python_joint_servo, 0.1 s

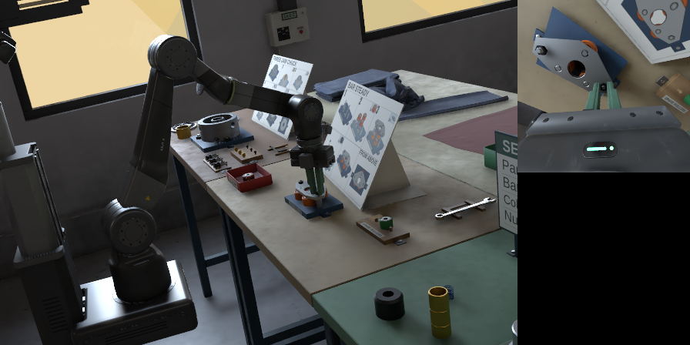R joints -10 35 82 0 64 -33, 569 25 67, 0 0 -100, 69 -72 0, 12. Torso joints 411. Base. Camera 116 -1507 697, 18 93 -33, 95 -25 -17
arm.servo_j([-0.179, 0.603, 1.423, -0.005, 1.116, -0.581])
arm.gripper.move(0.012)
torso.move(0.411)
base.move(0.000, 0.000, 0.000)

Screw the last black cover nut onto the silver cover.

arm.servo_j([-0.178, 0.604, 1.419, -0.001, 1.118, -0.114])
arm.gripper.move(0.000)
